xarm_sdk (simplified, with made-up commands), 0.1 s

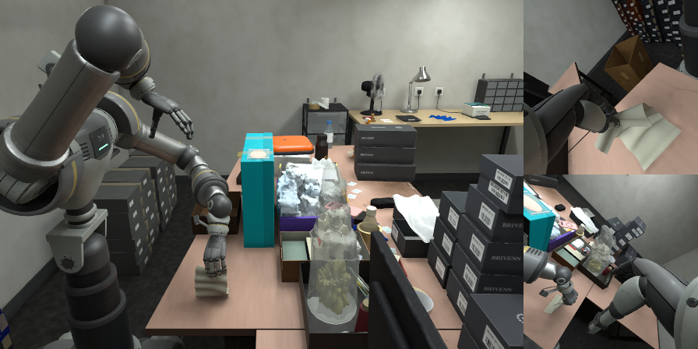R 294 54 543, 0 0 -100, 100 0 0, 81, tips 13 -10 103, 18 89 104, 3 90 105, -11 90 102, -24 88 86. L 370 59 110, 0 0 -100, 10 99 0, 0, tips 12 -34 105, 18 -43 106, 4 -41 105, -11 -38 102, -23 -40 92. Camera 546 -826 773, -2 93 -36, 100 2 -2
right.set_servo_cartesian([294.1, 53.6, 542.7, 180.0, 0.0, 90.0])
right.set_gripper_position(850)
right.move_thumb(12.5, -10.3, 103.3)
right.move_index(17.8, 89.0, 104.3)
right.move_middle(3.3, 89.6, 105.3)
right.move_ring(-10.6, 89.9, 102.2)
right.move_little(-23.7, 87.8, 85.8)
left.set_servo_cartesian([369.5, 58.7, 110.1, -179.9, 0.0, 174.1])
left.set_gripper_position(0)
left.move_thumb(12.1, -33.6, 104.9)
left.move_index(18.1, -42.9, 105.8)
left.move_middle(3.5, -41.3, 105.4)
left.move_ring(-10.5, -38.5, 102.4)
left.move_little(-23.4, -40.2, 92.0)

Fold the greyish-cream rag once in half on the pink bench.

right.set_servo_cartesian([294.2, 53.5, 542.5, 180.0, 0.0, 90.0])
left.set_servo_cartesian([365.2, 18.1, 111.1, -179.9, 0.0, 174.1])
left.set_gripper_position(1)
left.move_thumb(16.6, -65.0, 88.2)
left.move_index(15.7, -24.3, 96.9)
left.move_middle(4.2, -32.7, 100.5)
left.move_ring(-10.5, -38.4, 102.4)
